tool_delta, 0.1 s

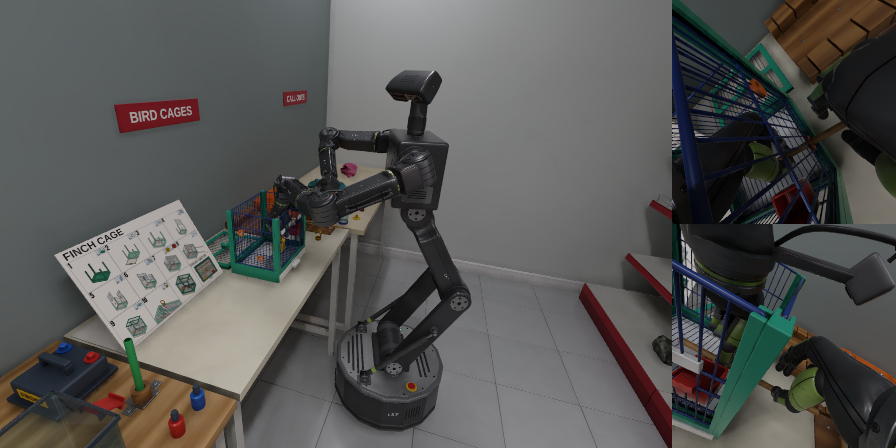R -153 573 1309, -24 96 -11, -93 -20 31, 23, tips 15 28 124, 24 65 126, 7 66 126, -10 40 66, -21 39 60. L -184 603 1221, 36 93 -11, 88 -38 -27, 0, tips 15 -36 124, 16 -57 125, 7 -44 65, -10 -42 58, -22 -41 53. Base. Camera 691, 2 41 91, 100 -5 0

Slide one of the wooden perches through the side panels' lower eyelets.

R468505473500500500501t500499500i500500500m500500500r500500500l500500500 L473500500501497500500t501493498i501506498m500500500r500500500l500500500 B500500500
